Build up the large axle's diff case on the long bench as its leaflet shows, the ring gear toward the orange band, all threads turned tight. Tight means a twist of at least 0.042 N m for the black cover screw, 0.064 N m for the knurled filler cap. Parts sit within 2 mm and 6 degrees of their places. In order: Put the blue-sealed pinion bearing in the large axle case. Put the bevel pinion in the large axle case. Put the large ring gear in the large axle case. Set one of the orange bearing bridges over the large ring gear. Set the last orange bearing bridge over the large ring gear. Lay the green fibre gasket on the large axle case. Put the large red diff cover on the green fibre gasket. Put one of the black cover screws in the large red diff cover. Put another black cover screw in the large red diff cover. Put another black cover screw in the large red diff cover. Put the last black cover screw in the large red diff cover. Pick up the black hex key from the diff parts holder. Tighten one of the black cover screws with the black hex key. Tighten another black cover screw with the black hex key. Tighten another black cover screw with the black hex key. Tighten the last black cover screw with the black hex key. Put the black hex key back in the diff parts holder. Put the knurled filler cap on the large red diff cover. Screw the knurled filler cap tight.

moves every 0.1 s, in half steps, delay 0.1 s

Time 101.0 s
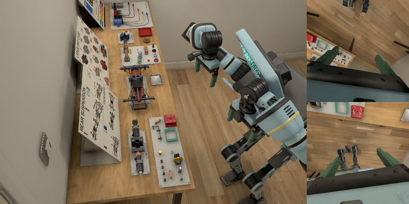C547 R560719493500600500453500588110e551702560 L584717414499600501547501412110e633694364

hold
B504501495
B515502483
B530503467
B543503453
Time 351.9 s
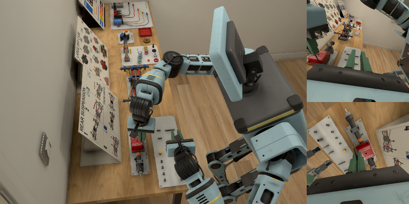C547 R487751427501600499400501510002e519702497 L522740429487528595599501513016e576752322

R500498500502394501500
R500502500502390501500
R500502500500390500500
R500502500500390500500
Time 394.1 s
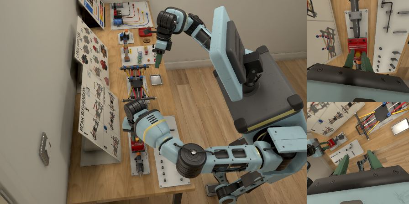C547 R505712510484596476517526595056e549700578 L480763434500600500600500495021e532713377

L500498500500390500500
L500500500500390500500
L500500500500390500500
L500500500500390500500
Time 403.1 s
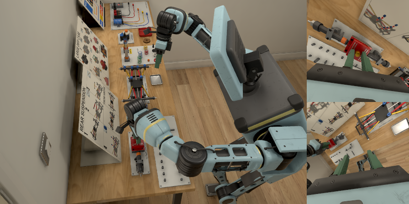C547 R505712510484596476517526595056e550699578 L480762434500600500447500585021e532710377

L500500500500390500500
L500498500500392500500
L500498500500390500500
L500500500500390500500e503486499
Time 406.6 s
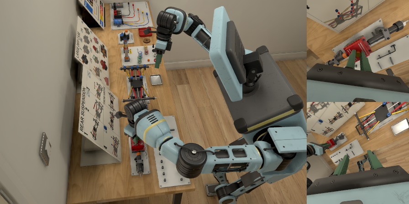C547 R505712510484596476517526595056e549700578 L480763434500600500567500574014e532712377

L499500502500608500500
L499500502500610500500
L500500500500610500500
L500500500500610500500
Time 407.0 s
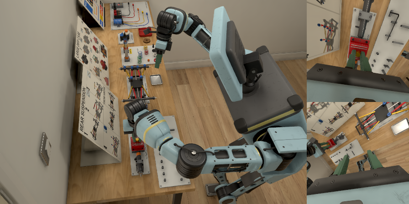C547 R505712510484596476517526595056e549700578 L480763434500600500600500500014e532713377

L500500500500610500500
L499500502500610500500
L499500502500608500500
L500500500500608500500
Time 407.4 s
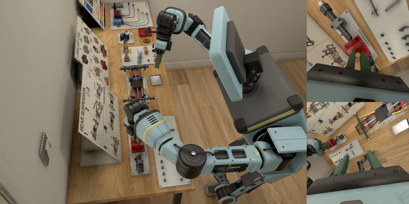C547 R505712510484596476517526595056e549700578 L480763434500600500567500426014e532714377

L500500500500608500500
L500500500500610500500e499494502
L500500500500610500500
L500500500500610500500
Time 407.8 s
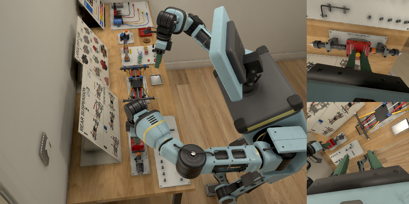C547 R505712510484596476517526595056e549700578 L480763434500600500492500400014e532713377

L500500500500584500500
L500500500500542500500
hold
hold
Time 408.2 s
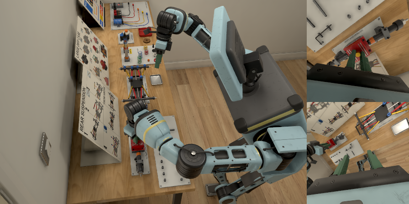C547 R505712510484596476517526595056e549699578 L480763434500600500437500422014e532714377

L500500500500498500510
L500500500500500500507
L500500500500492500500
L500500500500454500500
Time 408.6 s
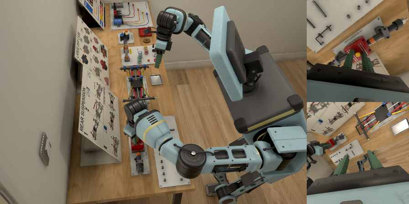C547 R505712510484596476517526595056e549699578 L480763434500600500437500422022e532714377

L500500500500412500500
L500500500500394500500
L500500500500392500500
L500500500500390500500
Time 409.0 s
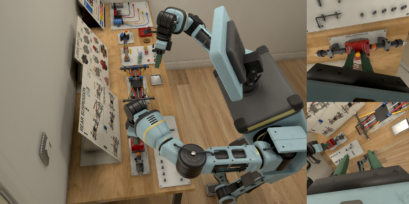C547 R505712510484596476517526595056e549699578 L480763434500600500486500401021e532714377

L500500500500390500500
L500500500500392500500
L500500500500392500500
L500500500500390500500
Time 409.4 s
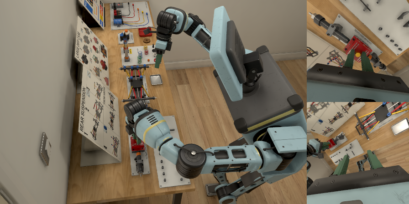C547 R505712510484596476517526595056e549699578 L480763434500600500564500423021e532713377

L500500500500390500500e499488502
L500500500500390500500
L500498500499390502500
L500500500500390500500
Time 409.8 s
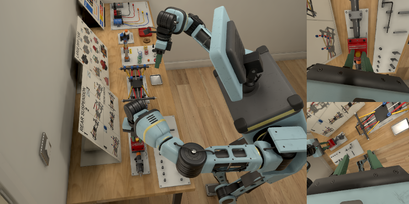C547 R505712510484596476517526595056e549700578 L480763434500600500600500495021e532712377

L500500500500392500500
L500500500500392500500
L500500500500390500500
L500500500500390500500
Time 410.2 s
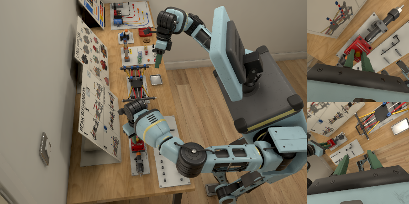C547 R505712510484596476517526595056e549700578 L480763434500600500571500570021e532711377

L500500500500390500500
L500500500500390500500
L500500500500390500500
L500500500500390500500
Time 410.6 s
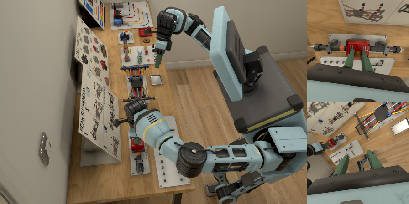C547 R505712510484596476517526595056e549700578 L480763434500600500496500600021e532711377

L500500500500390500500
L500500500500390500500
L500500500500390500500
L500500500500390500500
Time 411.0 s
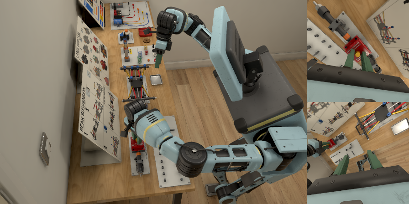C547 R505712510484596476517526595056e549700578 L480763434500600500424500564021e532710377

L500498500500392500500e502486501
L500498500500392500500
L500500500500398500500
L500502500501436498500
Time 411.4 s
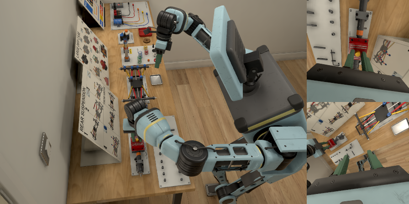C547 R505712510484596476517526595056e550699578 L480762434499600500401499487021e532708377

L500500500500476500500
L500500500
hold
L500500500500502500479
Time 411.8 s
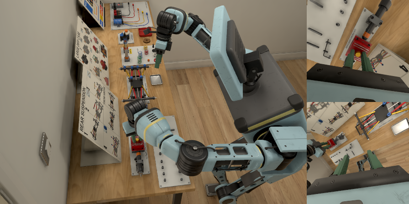C547 R505712510484596476517526595056e550699578 L480763434499600500409500459021e532708377

L500500500
hold
hold
L500500500500506500500
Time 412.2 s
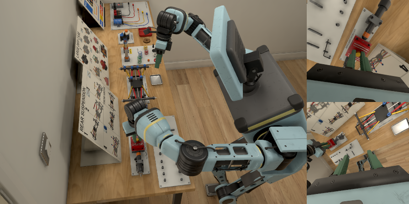C547 R505712510484596476517526595056e550699578 L480763434499600500408500460014e532708377

L500500500500546500500
L500500500500588500500
L500500500500606500500
L500500500500608500500
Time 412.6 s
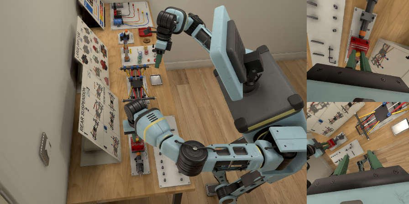C547 R505712510484596476517526595056e550699578 L480763434500600500400500493014e532709377

L500500500500608500500
L500500500500610500500
L500500500500610500500
L500500500500608500500
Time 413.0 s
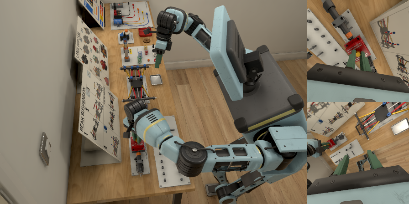C547 R505712510484596476517526595056e550699578 L480763434500600500427500569014e532710377

L500500500500610500500
L500500500500610500500
L500500500500610500500
L499500502500610500500
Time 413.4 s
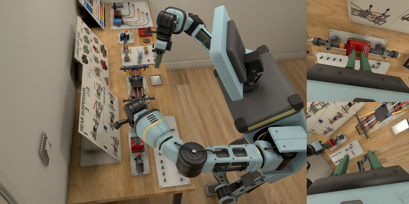C547 R505712510484596476517526595056e550699578 L480763434500600500502500600014e532711377

L499500502500610500500
L499500502500608500500
L499500502500610500500
L499500502500610500500
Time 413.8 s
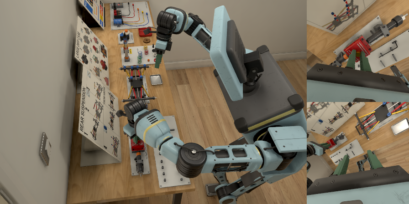C547 R505712510484596476517526595056e550699578 L480763434500600500575500567014e532712377

L499500502502610501500
L499500502502610501500
L499500502500610500500
L500500500500608500500
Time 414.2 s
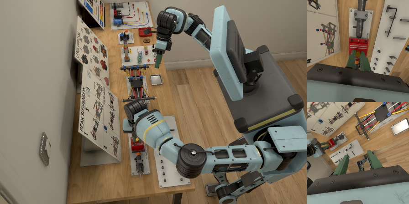C547 R505712510484596476517526595056e550699578 L480763434500600500599500489014e532713377

L499500502500610500500
L500500500500610500500
L499500502500610500500
L500500500501610498500
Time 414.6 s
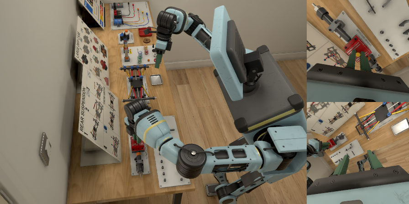C547 R505712510484596476517526595056e550699578 L480763434499600500559500419014e532713377

L500500500501610498500
L500500500500610500500
L500500500500610500500
L500500500500602500500
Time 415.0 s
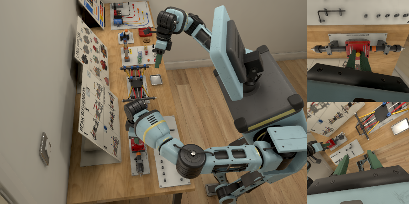C547 R505712510484596476517526595056e550699578 L480763434500600500480500402014e532714377

L500500500500562500500
L500500500500522500500
hold
hold
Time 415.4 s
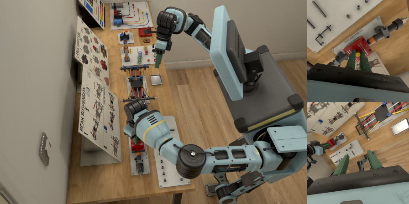C547 R505712510484596476517526595056e550699578 L480763434500600500436500423014e532714377

L500500500500500500510
L500500500500500500507
hold
hold
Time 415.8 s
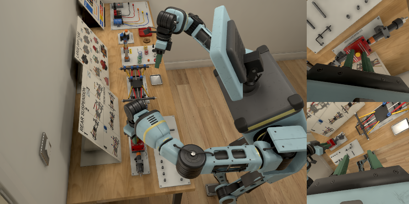C547 R505712510484596476517526595056e550699578 L480763434500600500436500423021e532714377

L500500500500492500500
L500500500500454500500
L500500500500416500500
L500500500500398500500e501492498
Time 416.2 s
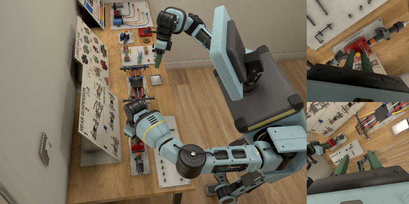C547 R505712510484596476517526595056e550699578 L480763434500600500448500415021e532714377

L500500500500394500500
L500498500500394500500
L500498500500394500500
L500500500500394500500
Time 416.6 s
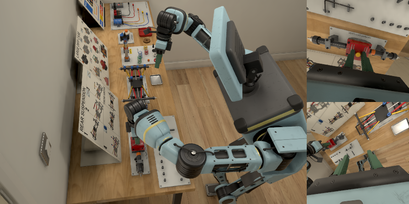C547 R505712510484596476517526595056e549700578 L480763434500600500524500403021e532713377

L500500500500394500500
L500500500500394500500
L500500500500394500500
L500500500500394500500
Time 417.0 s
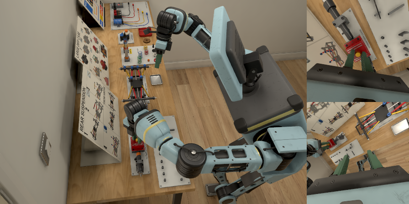C547 R505712510484596476517526595056e549700578 L480763434500600500586500449021e532713377

L500500500500394500500
L500500500500394500500
L500500500500396500500
L500500500500394500500
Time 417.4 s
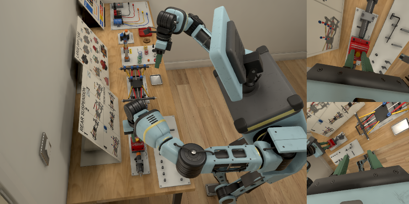C547 R505712510484596476517526595056e549700578 L480763434500600500596500527021e532713377

L500498500500402500500e499490502
L500498500500440500500
L500500500499478502500
hold
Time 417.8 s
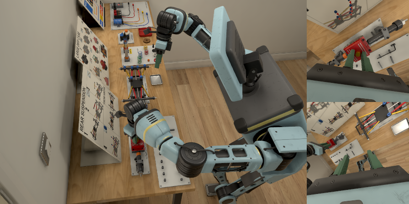C547 R505712510484596476517526595056e549700578 L480762434500600500560500580021e532711377

hold
L500500500500500500479
hold
hold
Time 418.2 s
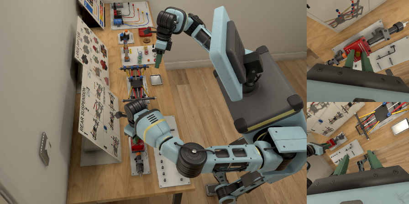C547 R505712510484596476517526595056e549700578 L480763434499600500558500582018e532711377

L500500500
L500500500500508500500
L500500500500546500500
L500500500500586500500
